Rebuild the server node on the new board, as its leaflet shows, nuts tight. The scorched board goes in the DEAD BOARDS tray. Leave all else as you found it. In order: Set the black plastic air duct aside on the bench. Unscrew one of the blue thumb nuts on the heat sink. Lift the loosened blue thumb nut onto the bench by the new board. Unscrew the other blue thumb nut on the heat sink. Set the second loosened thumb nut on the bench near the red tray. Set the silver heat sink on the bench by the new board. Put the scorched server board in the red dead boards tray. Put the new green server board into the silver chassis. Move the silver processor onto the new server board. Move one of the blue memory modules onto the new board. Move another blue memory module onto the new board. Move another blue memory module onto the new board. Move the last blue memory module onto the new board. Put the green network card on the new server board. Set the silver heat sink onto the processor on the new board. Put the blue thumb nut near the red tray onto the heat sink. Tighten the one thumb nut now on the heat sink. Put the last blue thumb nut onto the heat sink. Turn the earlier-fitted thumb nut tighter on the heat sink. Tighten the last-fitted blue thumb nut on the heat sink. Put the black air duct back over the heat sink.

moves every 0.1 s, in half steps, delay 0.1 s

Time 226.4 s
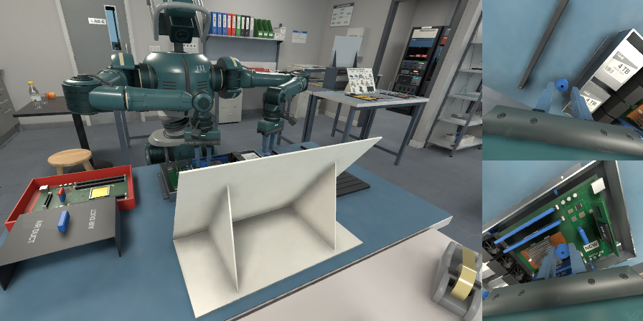C526 R471590424500600500400500491024e398531402 L530590462500600500429500429033e567530528

R499500502500612500500
R499500502500608500500
R499500502500574500500
R499500502500532500500
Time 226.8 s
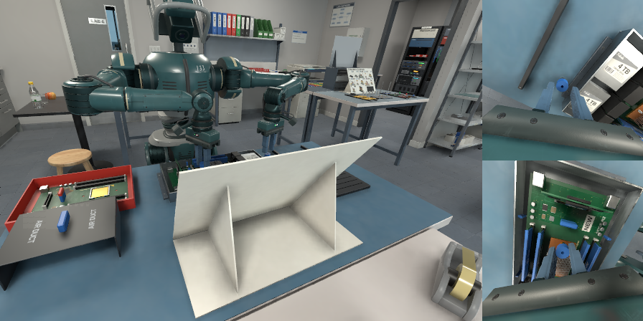C526 R471590424500600500426500567024e398532402 L530590462500600500429500429033e567530528

hold
hold
R501500503500498500510
R501500503500498500509
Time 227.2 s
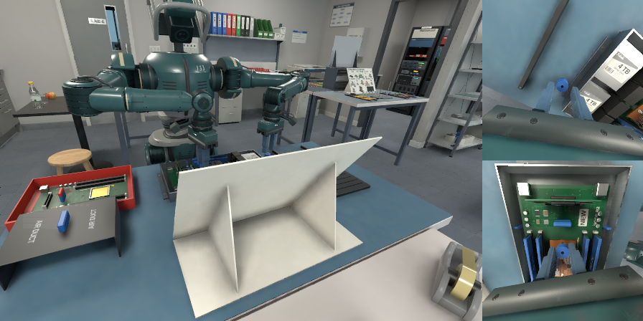C526 R471590424500600500436500577024e398532402 L530590462500600500429500429033e567530528

R500500500
hold
R498500499500498500500
R500500500500462500500
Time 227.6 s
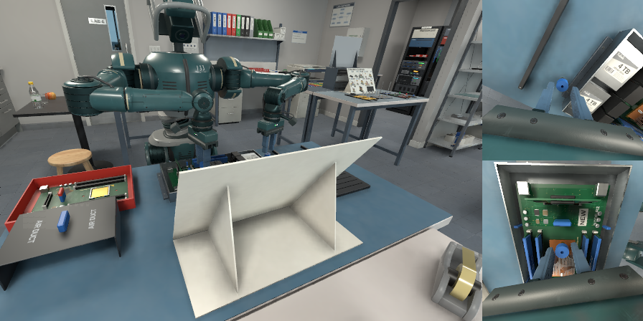C526 R471590425500600500436500577033e398532402 L530590462500600500429500429033e567530528

R500500500500418500500
R500500500500394500500
R500500500500388500500
R500500500500386500500
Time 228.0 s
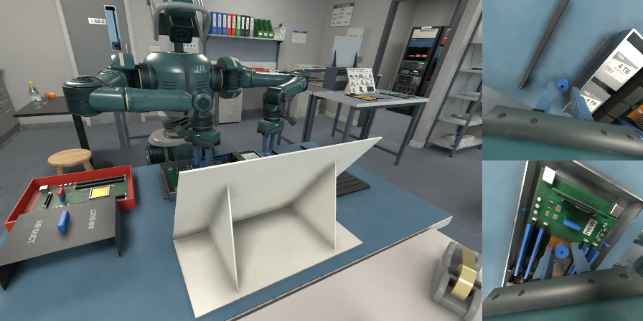C526 R471590425500600500407500537033e398532402 L530590462500600500429500429033e567530528

R500500500500388500500
R500500500500388500500
R500500500500388500500
R500500500500388500500
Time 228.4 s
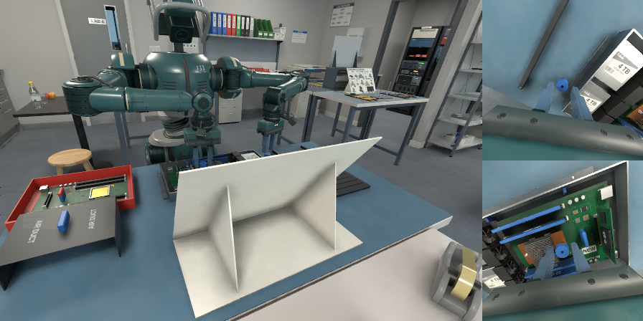C526 R471590425500600500406500465033e398532402 L530590462500600500429500429033e567530528

R500500500500388500500
R500500500500388500500
R500500500500388500500
R500500500500388500500
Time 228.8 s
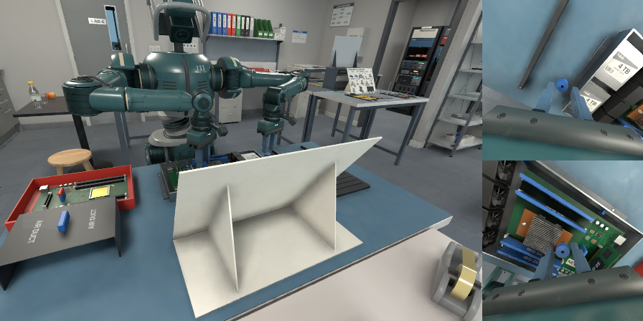C526 R471590425500600500474500404033e398532402 L530590462500600500429500429033e567530528

R500500500500388500500
R500500500500388500500e500494500
R500500500500388500500
R500500500500386500500
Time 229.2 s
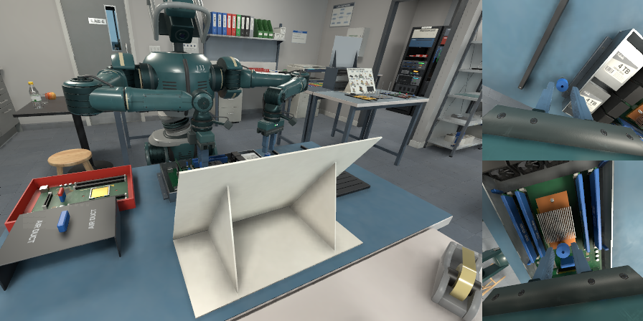C526 R471590425500600500553500415033e398531402 L530590462500600500429500429033e567530528

R502500501500388500500
R500500500502388501500
R500500500502388501500
R501500498500388500500
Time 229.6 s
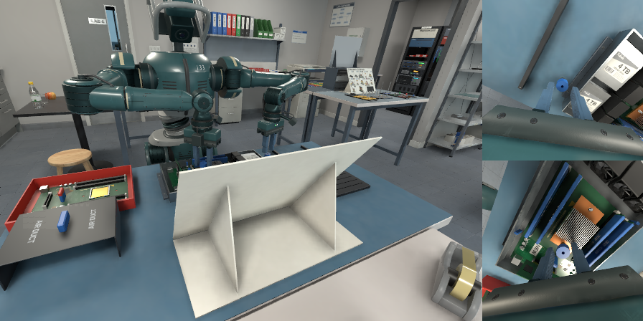C526 R471590425500600500599500484033e398531402 L530590462500600500429500429033e567529528

R501500498500386500500
R500500500500388500500
R500500500500388500500
R500500500500388500500
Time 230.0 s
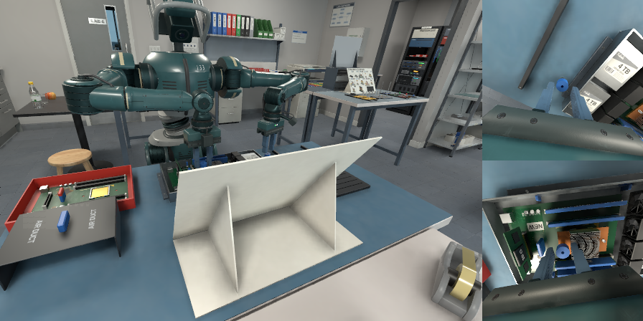C526 R471590425500600500578500563033e399531402 L530590462500600500429500429033e567529528

R500500500500390500500
R500500500500424500500
hold
R500500500500494500500
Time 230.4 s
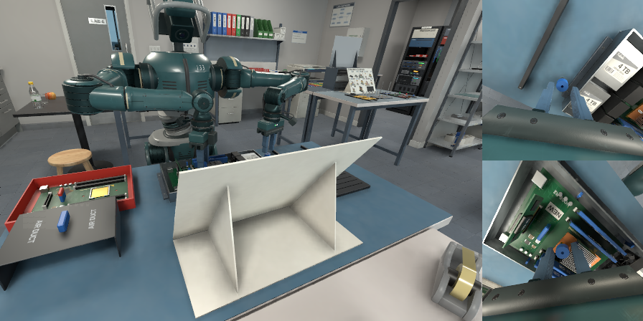C526 R471590425500600500516500599033e398531402 L530590462500600500429500429033e567529528

hold
hold
R500500500500502500485
hold
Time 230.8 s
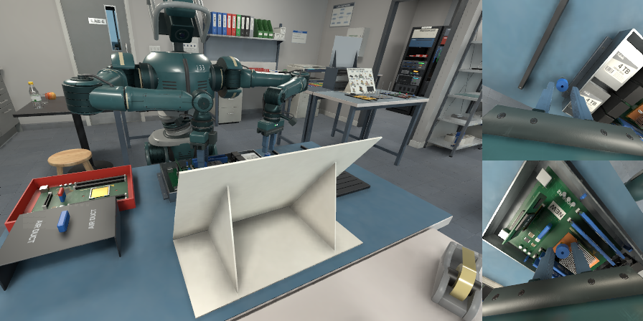C526 R471590425500600500514500599033e398531402 L530590462500600500429500429033e567529528

hold
hold
R500500500500502500500
R500500500500536500493
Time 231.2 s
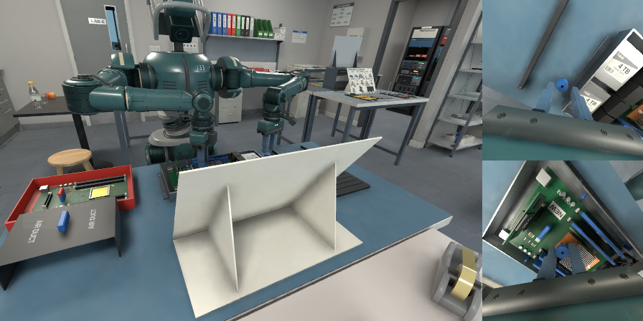C526 R471590425500600500514500599024e398531402 L530590462500600500429500429033e567529528

R500500500500582500504e501492498
R500500500500608500500
R500500500500612500500
R500500500500612500500
